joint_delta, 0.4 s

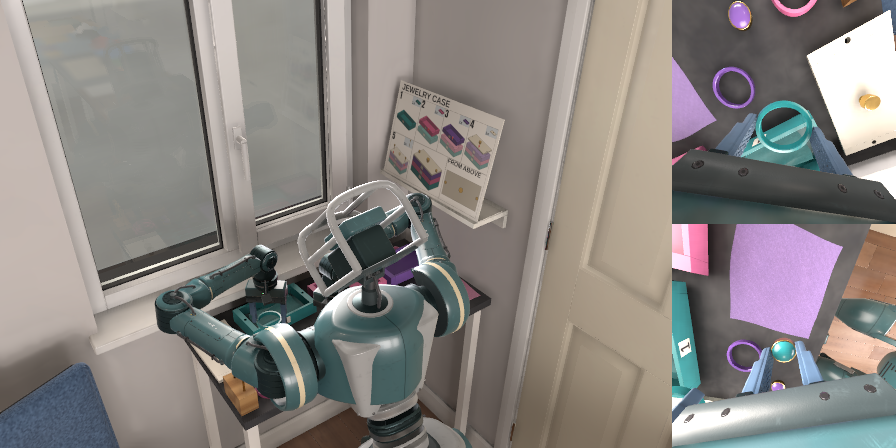R joints 105 29 -103 130 -84 77 161, 299 -70 89, 0 0 -100, -89 -46 0, 32. L joints 94 26 -94 101 94 -87 37, 437 68 91, 0 1 -100, 61 79 0, 74. Torso joints 258. Base. Camera -839 611 1240, 73 -44 -52, -53 -85 -2

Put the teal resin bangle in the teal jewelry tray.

R501512500495503504483495 L492457502409496500602495 B500500500
